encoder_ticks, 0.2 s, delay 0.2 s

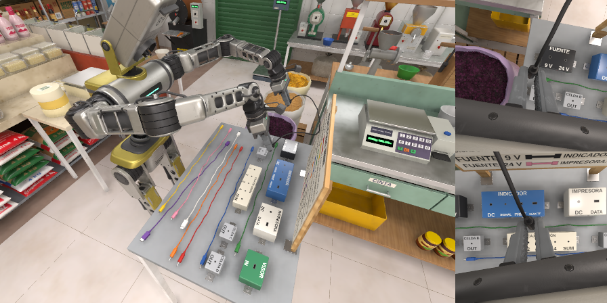R joints 109 3 -106 74 85 -72 61, 562 35 245, 47 0 -88, 19 -98 10, 12. L joints 106 62 -101 93 77 -71 31, 560 372 243, 48 11 -87, 0 -99 -12, 11. Torso joints 467. Base. Camera 638 -545 747, -28 67 -69, 92 39 1
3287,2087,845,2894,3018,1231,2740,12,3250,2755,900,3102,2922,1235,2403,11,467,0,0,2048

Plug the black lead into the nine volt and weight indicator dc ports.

3159,1980,821,2737,2880,1492,2657,0,3135,2710,886,3103,2732,1437,2632,0,467,0,0,2048
